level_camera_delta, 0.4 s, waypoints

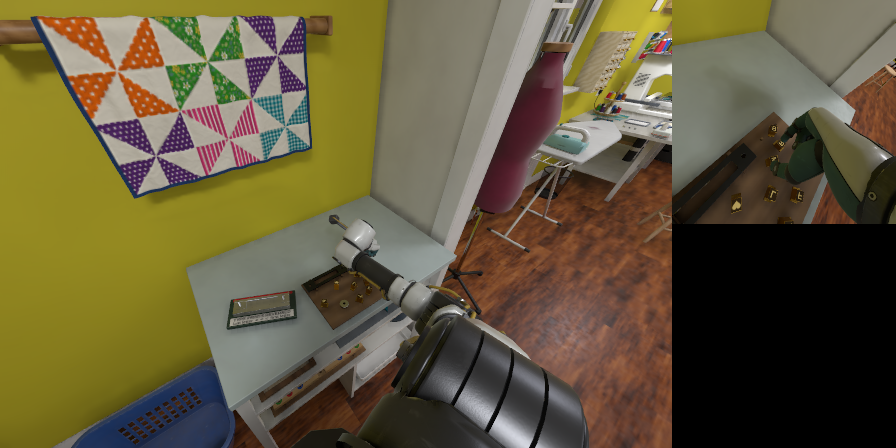R 73 668 643, -22 97 5, 60 9 80, 20, tips 15 22 125, 15 71 125, 6 44 75, -10 40 66, -22 39 59. Base. Head -50 39. Camera 770, 0 63 78, 100 0 0

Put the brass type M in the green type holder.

R503507493510554501500t500500500i500500500m500500500r500500500l500500500 B500500500
